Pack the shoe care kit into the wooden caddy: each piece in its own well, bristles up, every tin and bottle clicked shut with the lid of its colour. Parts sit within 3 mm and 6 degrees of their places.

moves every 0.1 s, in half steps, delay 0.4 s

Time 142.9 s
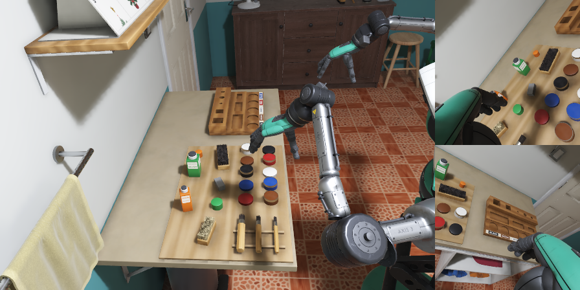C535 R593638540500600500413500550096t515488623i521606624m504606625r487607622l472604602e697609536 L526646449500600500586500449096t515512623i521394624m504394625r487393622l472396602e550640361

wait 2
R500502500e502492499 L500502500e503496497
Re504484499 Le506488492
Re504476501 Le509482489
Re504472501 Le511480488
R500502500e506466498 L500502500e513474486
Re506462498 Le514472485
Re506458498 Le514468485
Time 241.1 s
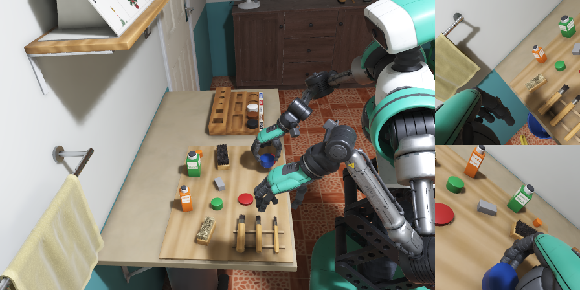C535 R526693506499600501401499515045t515515625i524575626m507574625r490543556l478542551e593660579 L523646397500600501596501471041t516478624i521433625m504410625r488409622l473408608e594661363

R501492608502508501500
R501492608500508500500
R499492609501508502500
R499496609501508502500
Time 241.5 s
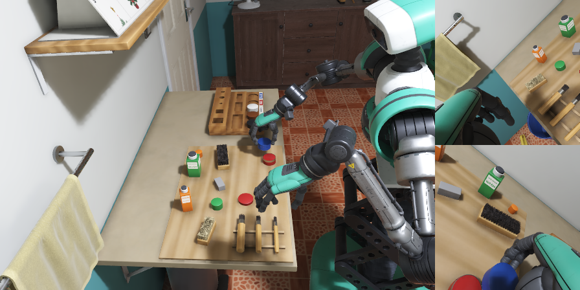C535 R526691529497600502402497520045t515515625i524575626m507574625r490543556l478542551e607654592 L523646397500600501596501471041t516478624i521433625m504410625r488409622l473408608e594661363

R501498608501508502500
R501498608501508502500
R501498608501508502500
R501500608501506502500
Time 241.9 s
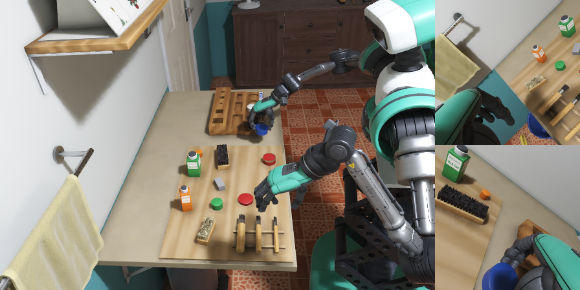C535 R526690553497600502403496526045t515515625i524575626m507574625r490543556l478542551e620646600 L523646397500600501596501471041t516478624i521433625m504410625r488409622l473408608e594661363

R501502608501506502500
R501504608501508502500
R499504609501508502500
R499504609501508502500
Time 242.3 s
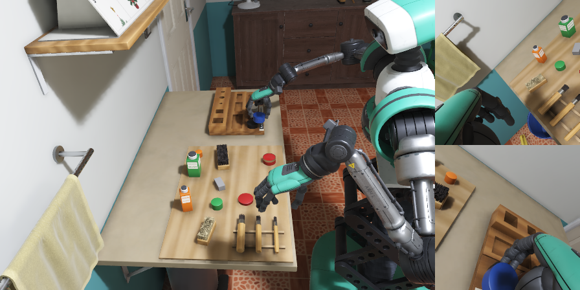C535 R526690576496600502405495531045t515515625i524575626m507574625r490543556l478542551e631639603 L523646397500600501596501471041t516478624i521433625m504410625r488409622l473408608e594661363

R501506610501508502500
R501508608501508504500
R501508608503508503500e496494501
R501508608502508501500
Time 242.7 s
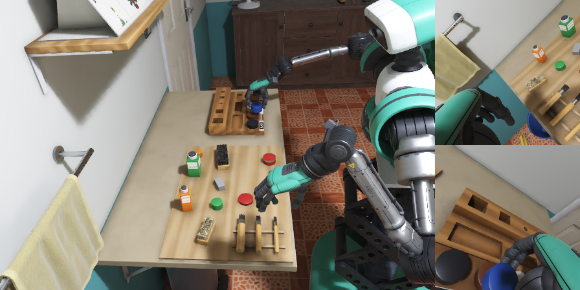C535 R526691599495600503407494536045t515515625i524575626m507574625r490543556l478542551e636635604 L523646397500600501596501471041t516478624i521433625m504410625r488409622l473408608e594661363

R501506608501508502500
R501508602501508502500
R501508594501508502500
R499516567
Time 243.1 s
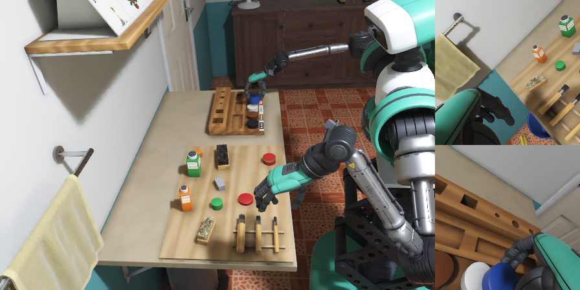C535 R526693622494600504409493541045t515515625i524575626m507574625r490543556l478542551e635635604 L523646397500600501596501471041t516478624i521433625m504410625r488409622l473408608e594661363

R499522540502502501500
R500516515502502501500
hold
hold
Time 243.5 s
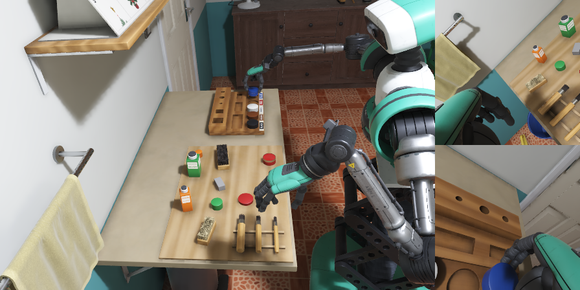C535 R526695643493600503412492546045t515515625i524575626m507574625r490543556l478542551e630638603 L523646397500600501596501471041t516478624i521433625m504410625r488409622l473408608e594661363

hold
R500500500
R500504500
R501512498500498500500
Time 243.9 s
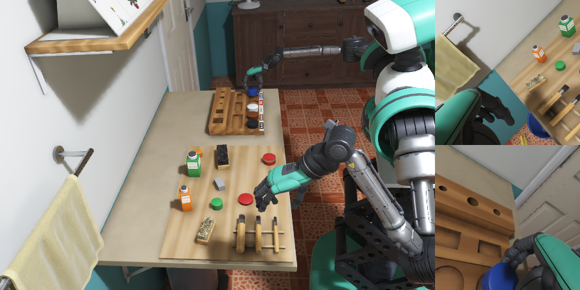C535 R526698647492600504412491547045t515515625i524575626m507574625r490543556l478542551e629639603 L523646397500600501596501471041t516478624i521433625m504410625r488409622l473408608e594661363

R503516497
R505512496
R505506496
R505504496
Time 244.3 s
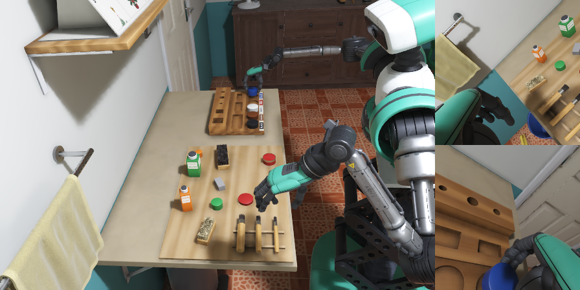C535 R526699646493600504412491546045t515515625i524575626m507574625r490543556l478542551e629639603 L523646397500600501596501471041t516478624i521433625m504410625r488409622l473408608e594661363

R504504499496500495500
R499506502495500489500
R494508502494500487500
R494508502495500489500
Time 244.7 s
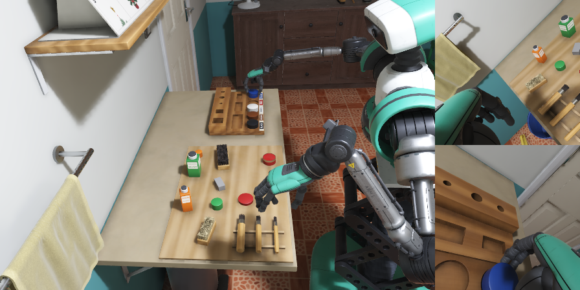C535 R527701646492600504412491546045t515515625i524575626m507574625r490543556l478542551e630639603 L523646397500600501596501471041t516478624i521433625m504410625r488409622l473408608e594661363

R497504503496500493500
R498502501
hold
hold
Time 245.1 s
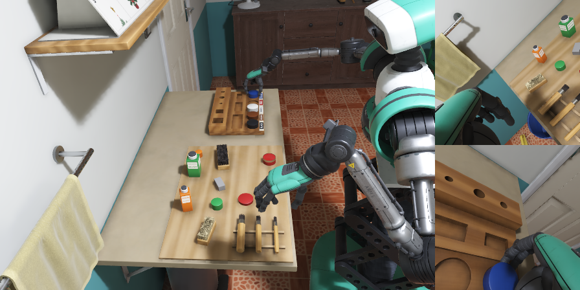C535 R526703646500600500411500546045t515515625i524575626m507575626r490543556l478542551e625641602 L523646397500600501596501471041t516478624i521433625m504410625r488409622l473408608e594661363

R500504500t500508499i499495499m500496499
Rt500501500i500501500m500500501
Rt500499500m500501500
Rt500499500i500502500m500502500
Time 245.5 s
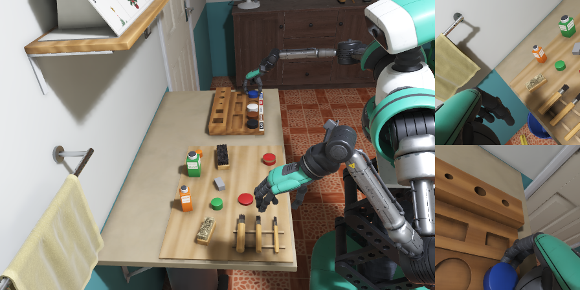C535 R526703646501600500411502546045t515515625i524575626m507575626r490543556l478542551e624641602 L523646397500600501596501471041t516478624i521433625m504410625r488409622l473408608e594661363

Rt500498500i500502500m500502499
Rt500498500i500503500m500503500
R500500500t500493500i500511500m500509500r500499504l501498502
R500494500t500495500i500512500l500499503
R499476496t500497499i499511499r500498507l501498505
R498458486i499503500l500499503
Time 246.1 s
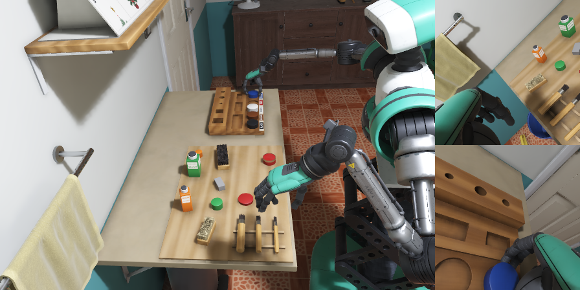C535 R526703646502600500411502546050t515512625i524577626m507578625r490543556l478542551e624641602 L523646397500600501596501471041t516478624i521433625m504410625r488409622l473408608e594661363

R495462454500496500500t500501500i500498500r500500503
R490476417500494500500i500496500r500500502l500500502
R488488397500494500500r500500502
R486492389498492501500e514488504
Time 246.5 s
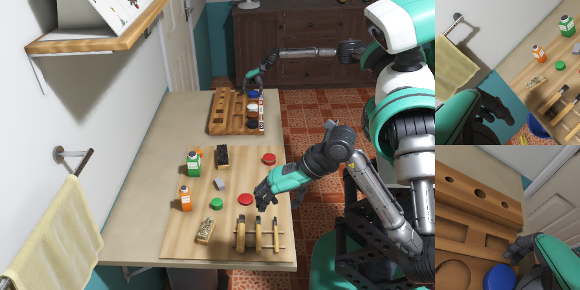C535 R526699645502600500411502546065t515508624i523589625m507586626r490541562l479540556e625640603 L523646397500600501596501471041t516478624i521433625m504410625r488409622l473408608e594661363

R486494389498492499500r500500502l500500502
R486492389499494498500r500499501
R486492389500494500500
R486494389500492500500l501499501
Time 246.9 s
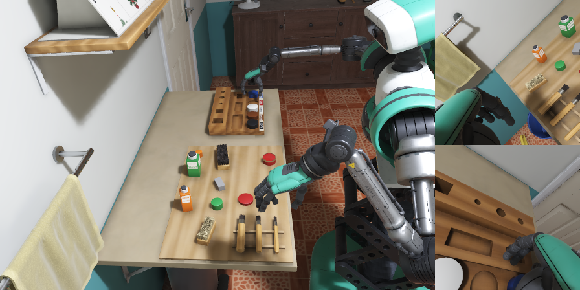C535 R524695625501600500409501542062t515508625i523585625m507586626r490541565l478540557e629637604 L523646397500600501596501471041t516478624i521433625m504410625r488409622l473408608e594661363

R486494389498492501500
R486494389498492501500
R486496389499492498500
R486498389499492498500
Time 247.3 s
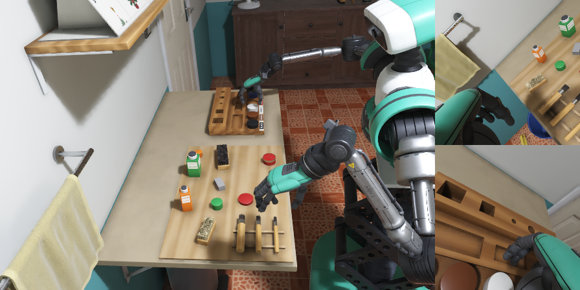C535 R521693601501600500407501537062t515508625i523585625m507586626r490540566l478540559e628639603 L523646397500600501596501471041t516478624i521433625m504410625r488409622l473408608e594661363

R486498389500494500500e454520484
R486498389500494500500e451520481
R486498389500492500500e445524475
R486502389500492500500e441528469
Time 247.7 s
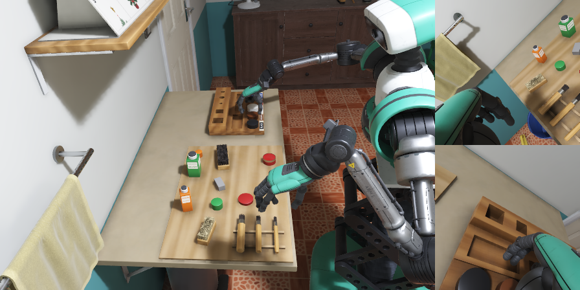C535 R518693578501600500405501532062t515508625i523585625m507586626r490540566l479539560e621643601 L523646397500600501596501471041t516478624i521433625m504410625r488409622l473408608e594661363

R486502389500494500500e439528464
R486502389500494500500e438528458
R486504389500492500500e438526454
R486508389500492500500e437524448
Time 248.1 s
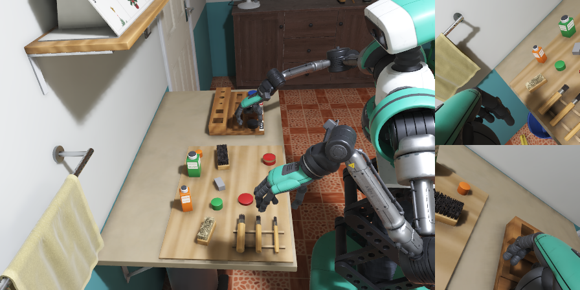C535 R515692554501600500404501527062t515508625i523585625m507586626r490540566l479539560e609648596 L523646397500600501596501471041t516478624i521433625m504410625r488409622l473408608e594661363

R486508389500494500500e439522443
R486508389498494501500e440520438
R486508389499492502500e443518433
R486510389501492502500e446516429
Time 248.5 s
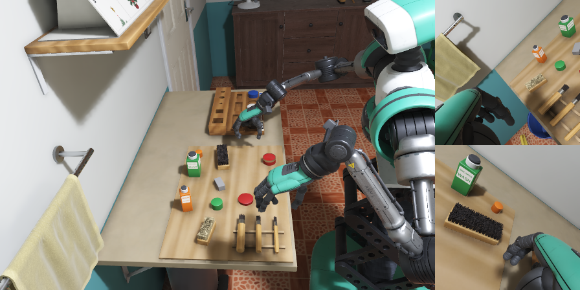C535 R512693531501600501403501522062t515508625i523585625m507586626r490540566l479539560e596654586 L523646397500600501596501471041t516478624i521433625m504410625r488409622l473408608e594661363

R486510389500494500500e450510423
R487510391500494500500e453508420
R486510389500492500500e459506418
R487512391501492502500e464504415
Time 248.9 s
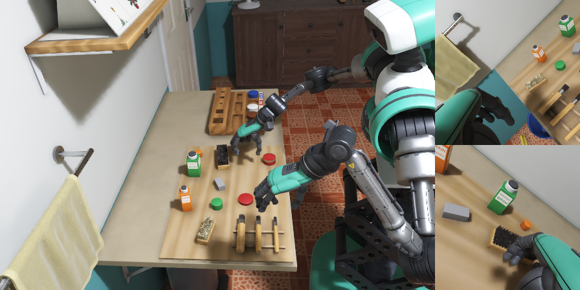C535 R509695507500600501402500517062t515508625i523585625m507586626r490540566l479539560e584658572 L523646397500600501596501471041t516478624i521433625m504410625r488409622l473408608e594661363

R487510393499494502500e471498415
R489508401498494501500
R491506421
R494504443501496502500e484488455
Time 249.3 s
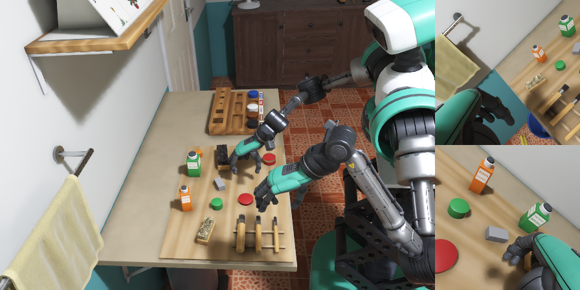C535 R506698484501600501401500512062t515508625i523585625m507586626r490540566l479539560e574659554 L523646397500600501596501471041t516478624i521433625m504410625r488409622l473408608e594661363

R495502470e490486480
hold
hold
hold
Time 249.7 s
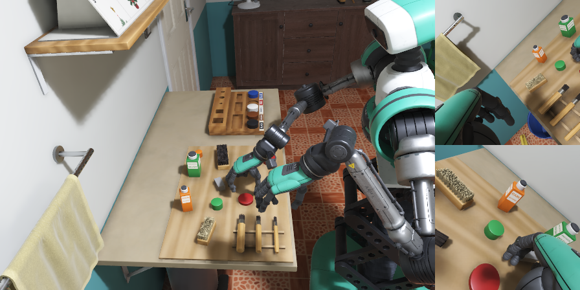C535 R504699466500600502400500509062t515508625i523585625m507586626r490540566l479539560e570657539 L523646397500600501596501471041t516478624i521433625m504410625r488409622l473408608e594661363

R501516502t500499500i500501500e499496504
R501530502e496490507
R501536502498500501500e494486508
R501532502e493488506
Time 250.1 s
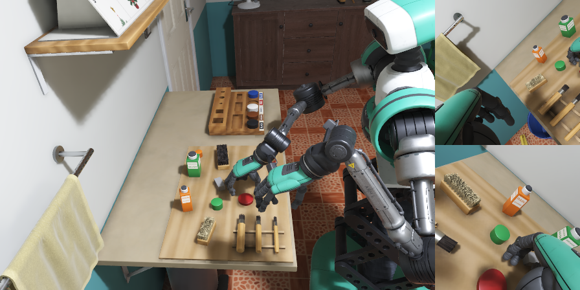C535 R503699465500600501400499509062t515508625i523585625m507586626r490540566l479539560e569656538 L523646397500600501596501471041t516478624i521433625m504410625r488409622l473408608e594661363

R500518500e497492503
R502506499e498498501
R502504499
hold
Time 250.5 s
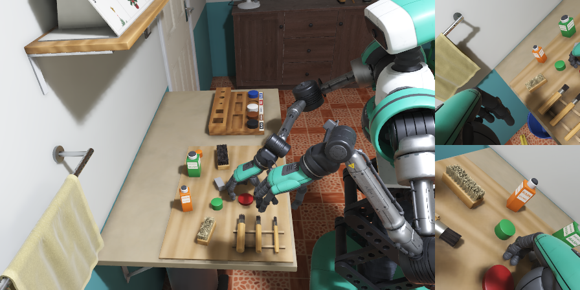C535 R503706465499600501400499509063t515508625i523586625m507586626r490540566l479539560e568654540 L523646397500600501596501471041t516478624i521433625m504410625r488409622l473408608e594661363

Rt500502500i500497500m500497500
Rt500504500i500494500m500495500
hold
Ri500495500m500495500
Rt500504500i500495500m500495500
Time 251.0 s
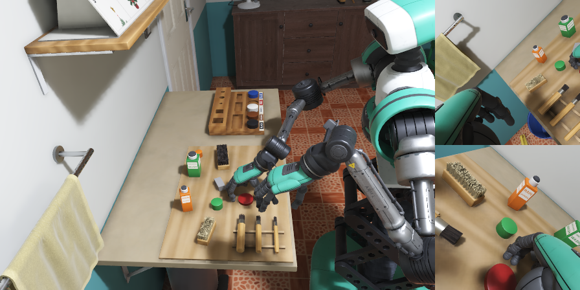C535 R503707465499600501400499508063t515507625i523586625m506586625r490540566l479539560e568653540 L523646397500600501596501471041t516478624i521433625m504410625r488409622l473408608e594661363

Ri500495500m500495500
Rt501504500i500495500m500495500
Rt501504500i500495500m500495500
Rt501505500i500496500m500495500
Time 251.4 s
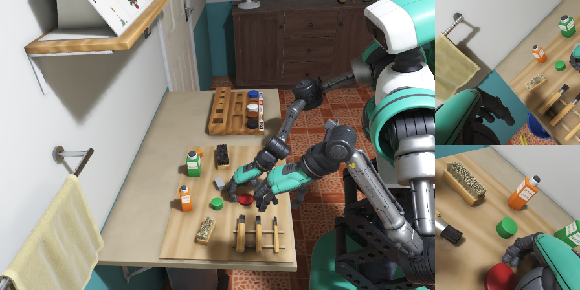C535 R503707465499600501400499508056t514509625i523579625m506582625r490540566l479539560e568653540 L523646397500600501596501471041t516478624i521433625m504410625r488409622l473408608e594661363

Ri500499500m500495500
Rt501500500i500501500m500495500
Rm500495500
Rm500495500
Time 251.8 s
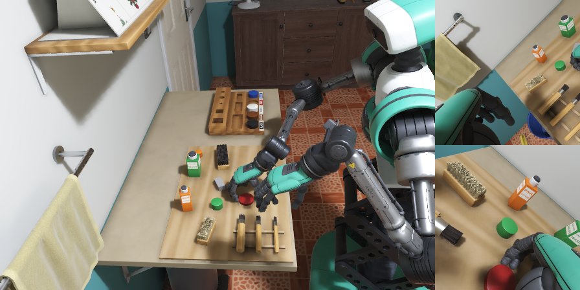C535 R503707465499600501400499508050t515510625i524574625m506577625r490540566l479539560e568653540 L523646397500600501596501471041t516478624i521433625m504410625r488409622l473408608e594661363

Rt500507500i500497500m500499500
Rt501514499i500495499m500497499r500500498l500500498
Rt501519498i499492499m500495498r500500497
R502500501l501500497
R505486509t501518498i499492499m499492498r500500497l501501497
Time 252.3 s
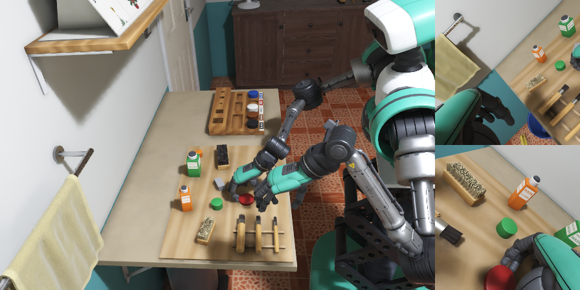C535 R503707465499600501400499508049t515510624i524574625m507573625r490540566l479539560e568653540 L523646397500600501596501471041t516478624i521433625m504410625r488409622l473408608e594661363

R508470521r500500497
R521462544t501516498i499491498r500500497l500500498
R534466565r500500497l500500498
R542470579e524490587
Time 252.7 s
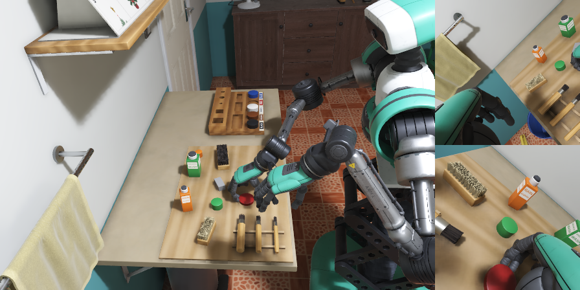C535 R504706466500600501400499508045t515513624i523573625m506573625r490540563l479539556e568653541 L523646397500600501596501471041t516478624i521433625m504410625r488409622l473408608e594661363

R544472585r500501497l500501498e529486590
R546478586e537488589
R547486588e544494587
R547496588t500517498r499501499l500501499e554494584
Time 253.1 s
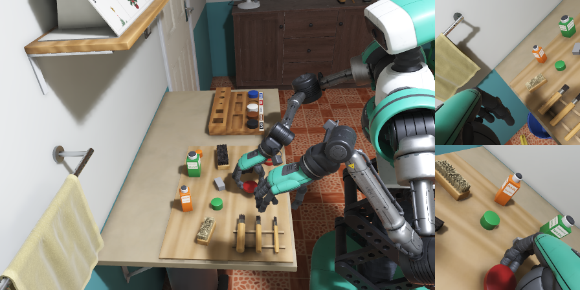C535 R510699478499600500400499509045t515513624i523573625m506572625r490540559l479540554e571652555 L523646397500600501596501471041t516478624i521433625m504410625r488409622l473408608e594661363

R547504588e561494580
R546510584e565492572
R542514577r500501499l500501499e563492565
R533512561e552492549
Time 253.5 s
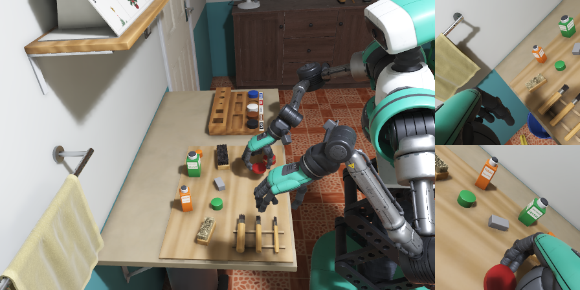C535 R520696497499600500400499509045t515513624i523573625m506572625r490541557l479541552e581650574 L523646397500600501596501471041t516478624i521433625m504410625r488409622l473408608e594661363

R523508543e539494532
R511504522r500502499e522496517
R504502507500502500500e507498504
hold
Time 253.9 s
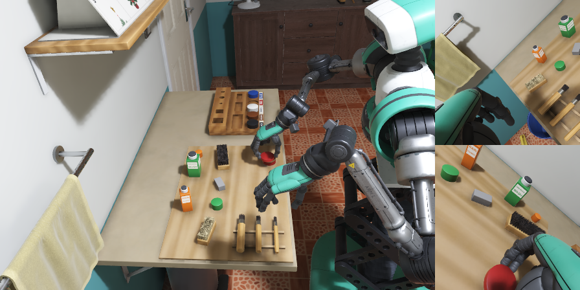C535 R528698513499600500400499509045t514513624i523573625m506572625r490542556l478542551e594648587 L523646397500600501596501471041t516478624i521433625m504410625r488409622l473408608e594661363

hold
R496508499
R496514499
R498514501
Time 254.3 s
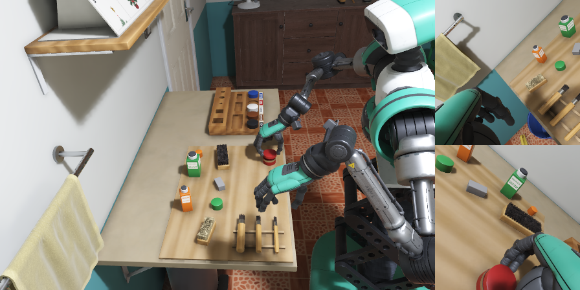C535 R530699516499600500400499509045t514513624i523573625m506572625r490543555l478542551e597648589 L523646397500600501596501471041t516478624i521433625m504410625r488409622l473408608e594661363

R498512501
R500510500
R502508499
R500504500498500501500
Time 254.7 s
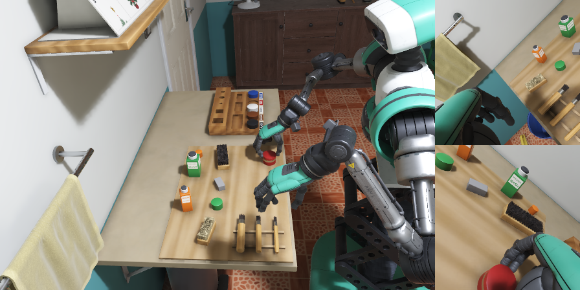C535 R529701516499600500400499509045t514513624i523573625m506572625r490543555l478542551e596649589 L523646397500600501596501471041t516478624i521433625m504410625r488409622l473408608e594661363

R500502500
hold
hold
R500502500t501508499i500496499m500496499
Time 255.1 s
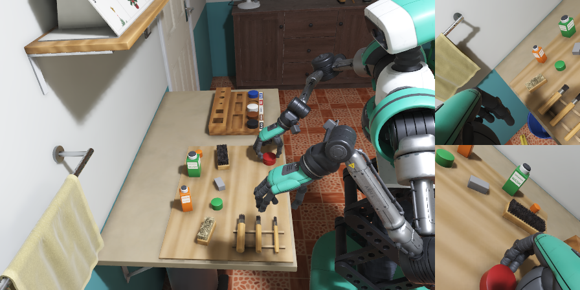C535 R529703516499600499400499509045t514513624i523573625m506572625r490543555l478542551e597650589 L523646397500600501596501471041t516478624i521433625m504410625r488409622l473408608e594661363

Rt500499500i500499500m500499500
Ri500501500m500501500
Rt500499500i500502500m500502500
Rt500499500i500503500m500503500
Rt500498500i500503500m500503500
R500498500t500494500i500509500m500510500r500498504l501498502
R502494499t501497500l500499503
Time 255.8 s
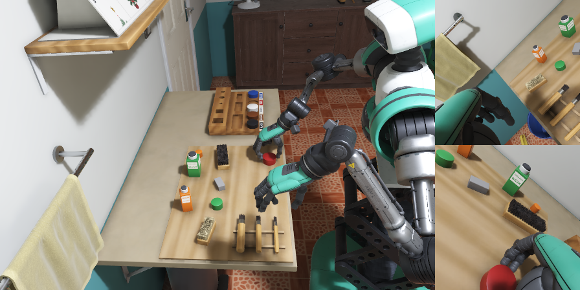C535 R529703516499600499400499509048t514510624i523574625m506574625r490543555l478542551e597650589 L523646397500600501596501471041t516478624i521433625m504410625r488409622l473408608e594661363

R504482499499500498500t501500500r500498507l501498506
R508474500501500496500r500500504l500499504
R524478497500500487500t500502500r500500503
R538486495500500479500r500500502l500500502
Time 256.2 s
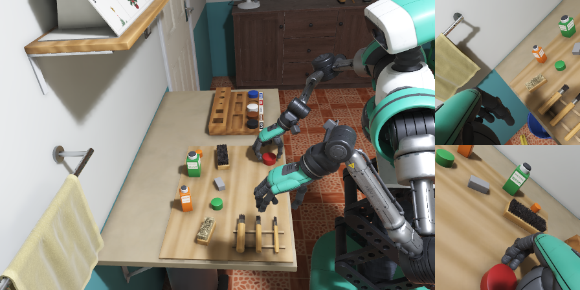C535 R529703515499600499400500509061t514506624i524582625m506582625r490542558l478541553e597650589 L523646397500600501596501471041t516478624i521433625m504410625r488409622l473408608e594661363

R536494496498500480500t500501500r500500502
R528500496499500484500r500500502
R516512497r500500502l500500501
R506522498
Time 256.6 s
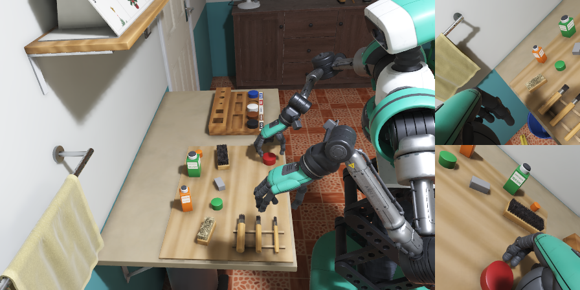C535 R534699515508600499401508510060t515509624i524584625m506584625r490541563l478540557e596648589 L523646397500600501596501471041t516478624i521433625m504410625r488409622l473408608e594661363

R502530501r500499501e502504499
R504538501m501501501l501499501
R504536501i501503501
R507532502m502504502
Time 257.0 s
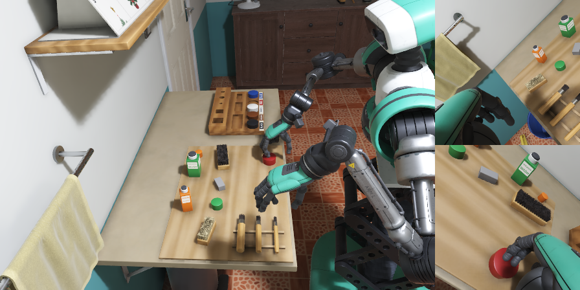C535 R538699514514599499401514510059t515509624i523583625m505583624r490541565l478540559e596648589 L523646397499600501596501471041t516478624i521433625m504410625r488409622l473408608e594661363

R507508502i501506502m502505502
R504486501m502506502
R492486500501498496500i500505501m501504502
R478494502502498506500i500501500m500501500
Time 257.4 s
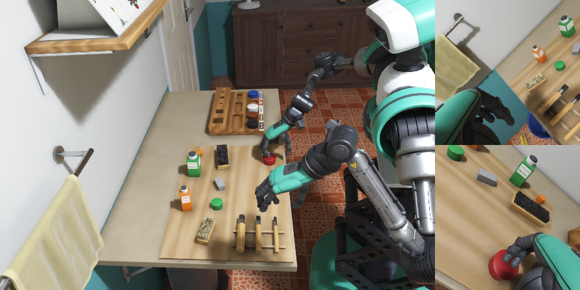C535 R538700514510599499401510510057t515509624i523581624m506581624r490540566l479539559e597648589 L523646397499600501596501471041t516478624i521433625m504410625r488409622l473408608e594661363

R470504503502500514500i500498499m499498499
R466508504501500518500
R472512504501500516500
R482516503501500510500
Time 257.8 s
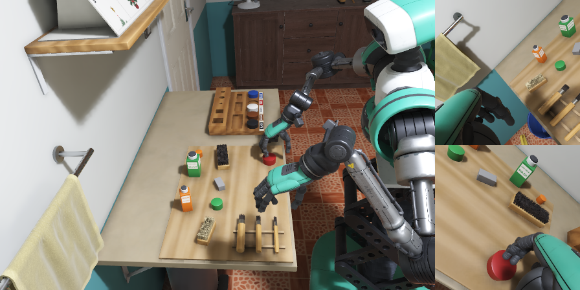C535 R535698515510599500401510509062t515509624i524587626m507586626r490540566l479539559e596647589 L523646397500600501596501471041t516478624i521433625m504410625r488409622l473408608e594661363

R492520500
R498522499
R502514499
hold
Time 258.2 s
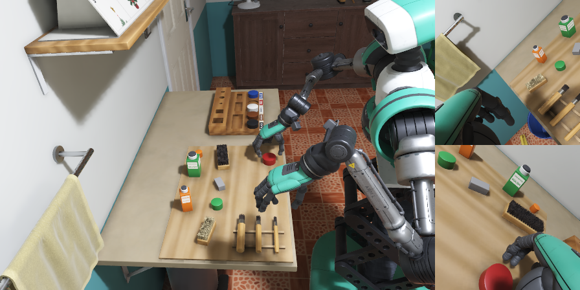C535 R530700515501600501400501509060t515509624i524584625m506585625r490540566l479539559e596649589 L523646397500600501596501471041t516478624i521433625m504410625r488409622l473408608e594661363

hold
R500500500t500505500i500495500m500495500
hold
Ri500495500m500495500
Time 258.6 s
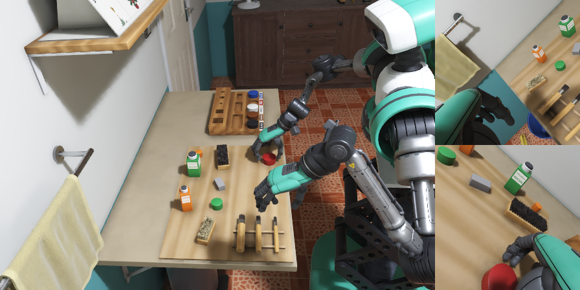C535 R530703515501600501400500509060t515509624i524584625m506585625r490540566l479539559e596650588 L523646397500600501596501471041t516478624i521433625m504410625r488409622l473408608e594661363

Rt500504500i500495500m500495500
Rt500504500i500495500m500495500
Rt500504500i500495500m500495500
Rt500501500i499500500m500499500
Rt501507499i499498500m500498499r500500499l500500499
